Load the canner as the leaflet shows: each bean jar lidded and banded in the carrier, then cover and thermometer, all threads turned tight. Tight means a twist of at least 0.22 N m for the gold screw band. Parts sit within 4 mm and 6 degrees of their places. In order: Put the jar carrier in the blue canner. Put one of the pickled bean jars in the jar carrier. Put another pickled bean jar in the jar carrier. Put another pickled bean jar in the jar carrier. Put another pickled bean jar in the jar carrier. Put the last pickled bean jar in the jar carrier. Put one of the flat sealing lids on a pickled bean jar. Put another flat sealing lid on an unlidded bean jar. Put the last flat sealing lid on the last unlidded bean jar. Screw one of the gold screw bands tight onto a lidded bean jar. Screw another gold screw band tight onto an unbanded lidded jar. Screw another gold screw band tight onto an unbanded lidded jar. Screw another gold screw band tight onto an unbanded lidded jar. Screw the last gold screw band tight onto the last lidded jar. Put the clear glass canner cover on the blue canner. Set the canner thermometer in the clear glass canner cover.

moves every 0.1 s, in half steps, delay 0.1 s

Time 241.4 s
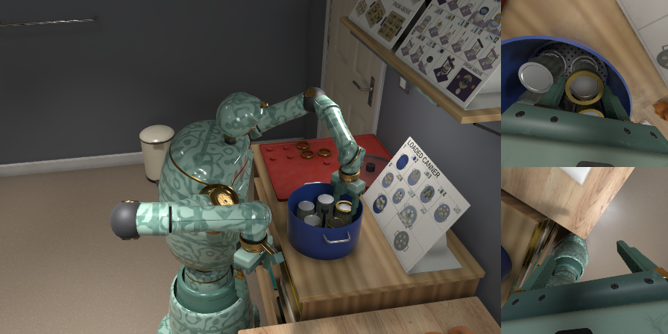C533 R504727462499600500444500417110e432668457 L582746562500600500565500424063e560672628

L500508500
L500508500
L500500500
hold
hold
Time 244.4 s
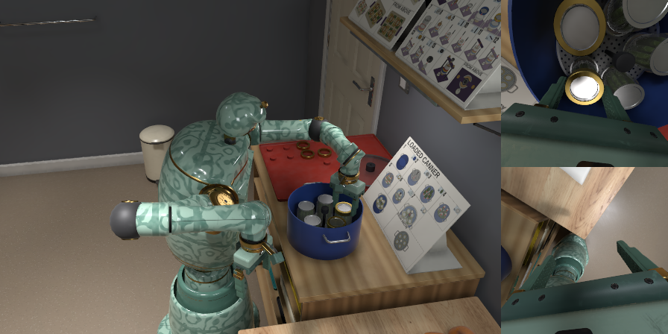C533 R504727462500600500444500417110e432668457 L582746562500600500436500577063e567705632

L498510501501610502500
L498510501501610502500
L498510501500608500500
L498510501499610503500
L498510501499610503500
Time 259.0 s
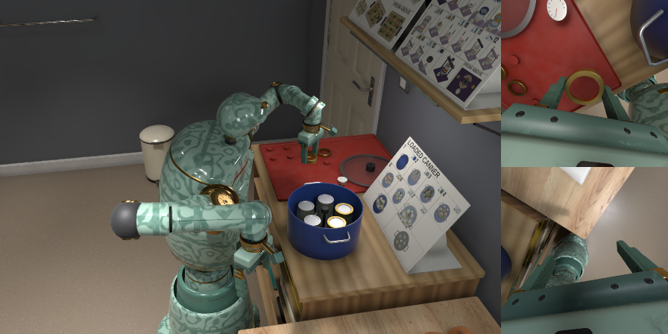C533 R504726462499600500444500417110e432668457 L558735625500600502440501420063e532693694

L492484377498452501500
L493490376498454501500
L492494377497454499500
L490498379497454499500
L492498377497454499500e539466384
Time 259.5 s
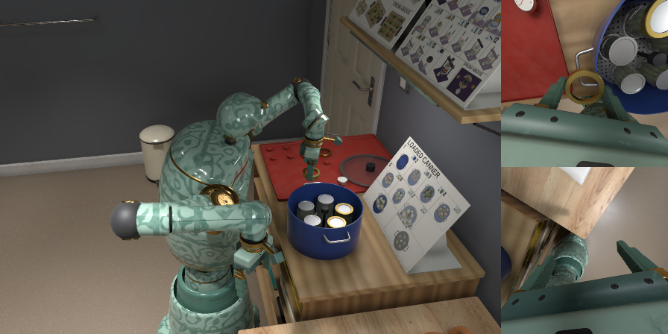C533 R504727462499600500444499417110e432668457 L556732592500600502481501402063e552678668

L491500380497454499500e528470384
L491500380497454499500e516470385
L491500380497454499500e506474385
L493502384497454499500e497480386
L493518401499462498500e496494401
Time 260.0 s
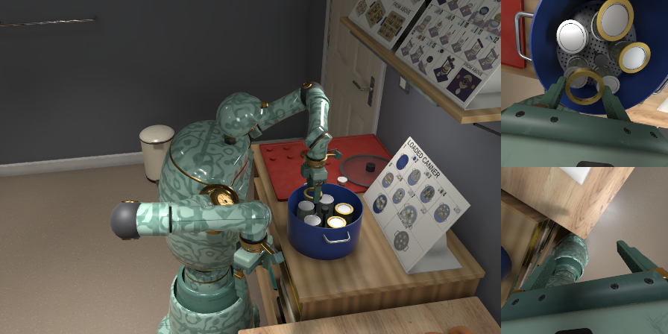C533 R504726462499600500444500417110e432668457 L554732560499600501524501403063e558669635

L494534424499472498500
L496542459496484498500
L498540487497494499500
L500524500
hold
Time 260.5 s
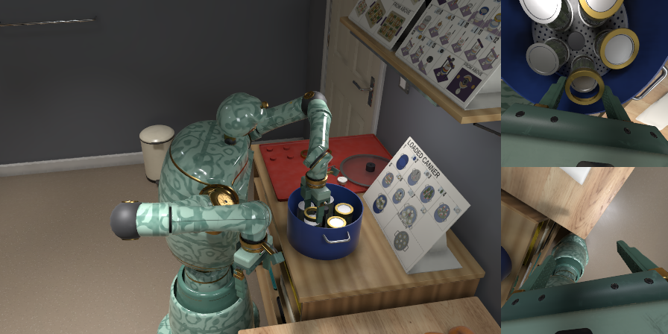C533 R504727462499600500444500417110e432668457 L553741547499600500540501409063e558671618

hold
hold
L500500500
L497504499
L494506502
L496508501
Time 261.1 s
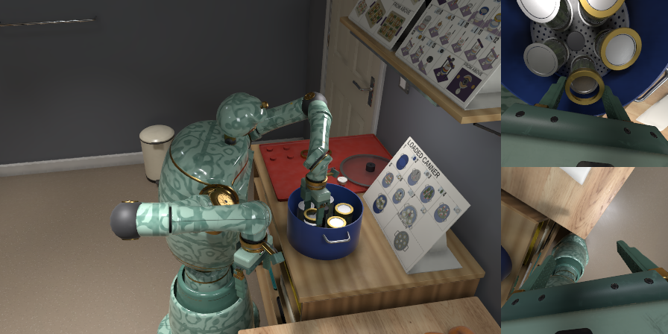C533 R504727462499600500444500417110e432668457 L552742547499600500540501409063e559672618

L498510501
L498510501
L498508501
L498508501
L500510500
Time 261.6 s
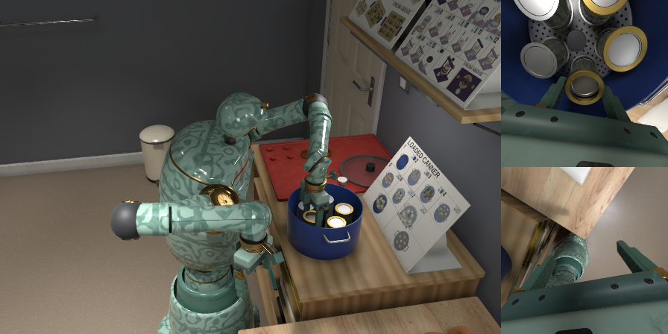C533 R504727462499600500444500417110e432668457 L552744547499600500540500409063e559673618

L500510500
L500512500
L500510500
L498498501
hold
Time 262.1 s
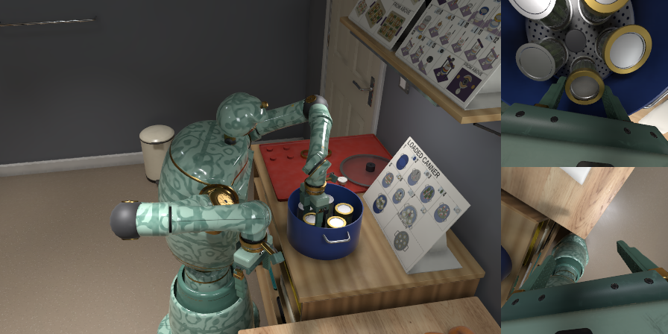C533 R504726462500600500444500417110e432668457 L552747547500600500540500408063e560674617

L500498500
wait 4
L500502500
L500506500
L500510500500510500500
L500512500500524500500
L500512500502550499500
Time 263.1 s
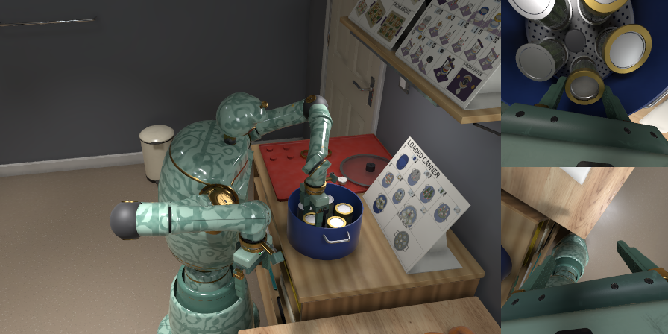C533 R504726462500600500444500417110e432668457 L552747547500600500538500407063e560675617

L500510500500582500500
L499510503500600500500
L499510503500604500500
L500510500500604500500
L500510500500604500500
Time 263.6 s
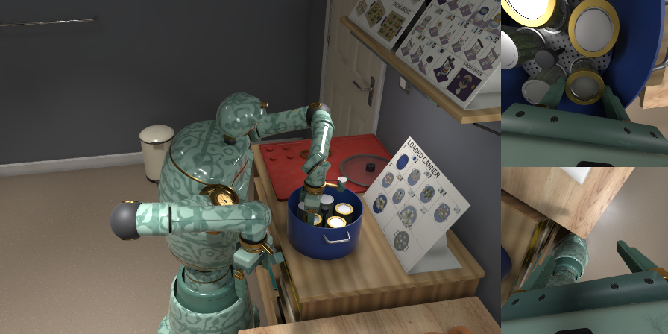C533 R504727462500600500444500417110e432668457 L552747547500600500465500406063e563683619

L500508500501604502500
L498508501501604502500
L498510501500604500500
L498510501498606501500
L498508501499604503500
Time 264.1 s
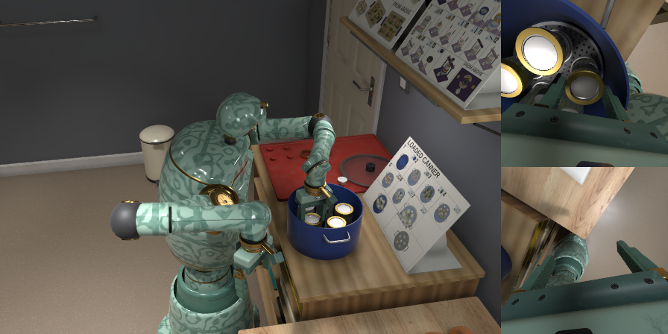C533 R504726462500600500444500417110e432668457 L552747547500600500403500477063e566695618

L498510501501606502500
L498510501501604502500
L498510501501604502500
L498510501499604503500
L498508501499606503500
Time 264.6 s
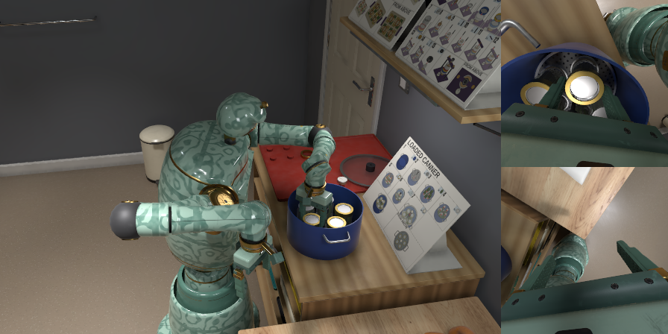C533 R504726462500600500444500417110e432668457 L552747547501600500426500567063e566705617

L498510501501606502500
L498510501501604502500
L498510501501606502500
L498508501501604502500
L498508501501604502500
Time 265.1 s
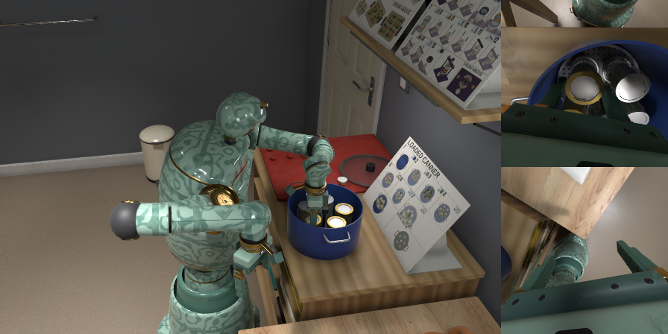C533 R504727462500600500444500417110e432668457 L552747547500600500517500599063e565715615

L498510501499604503500
L498510501498604501500
L498508501498606501500
L498508501499604503500
L498508501499606503500
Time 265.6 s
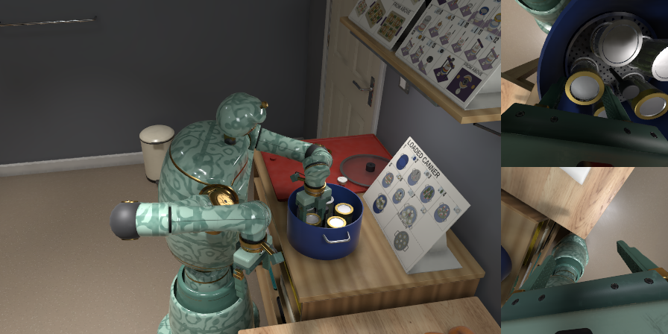C533 R504727462500600500444500417110e432668457 L552747547500600500591500542063e563722612

L500508500499594503500
L500508500499576503500
L500508500499552503500
hold
L500508500501506502500
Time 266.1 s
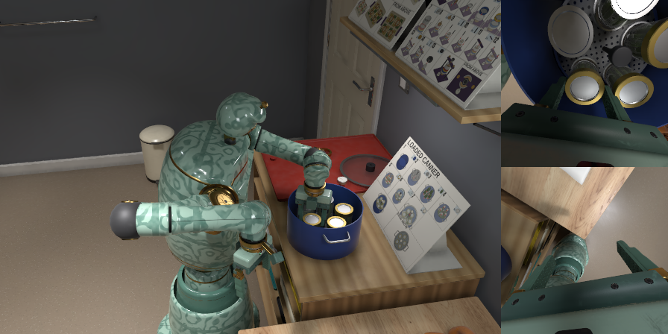C533 R504726462500600500444500417110e432668457 L552747547500600500594500465063e562724611

hold
L500500500500500500510
L500500500500500500508
hold
L498494501501486502500
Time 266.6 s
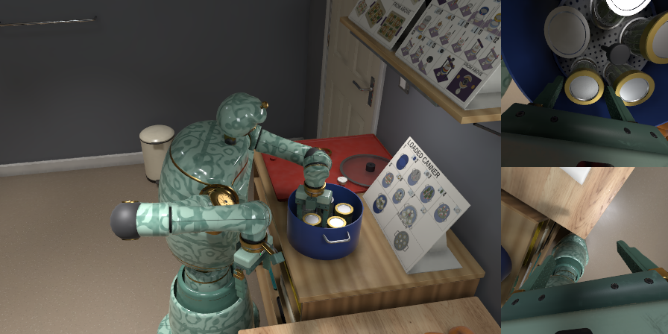C533 R504727462499600500444500417110e432668457 L552747547501600500594499465073e562724611

L498484501501462502500e510468508
L500478500500438500500e516438516
L500476500500418500500e517414525
L500480500499406498500e512420521
L500490500499404498475
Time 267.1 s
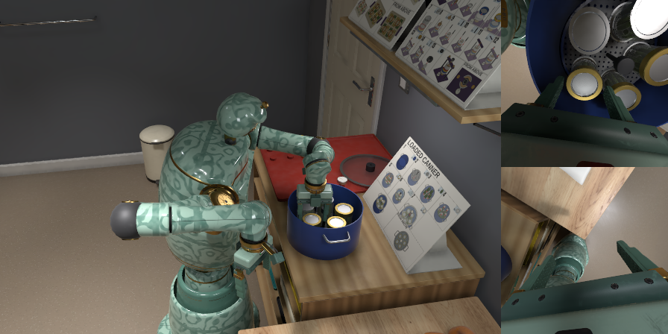C533 R504726462500600500444500417110e432668457 L552743547500600501600500508071e565712614

L499496498500404500500
L498498501500404500500
L498498501500404500500
L498498501500404500500e497462507
L500498500500404500500
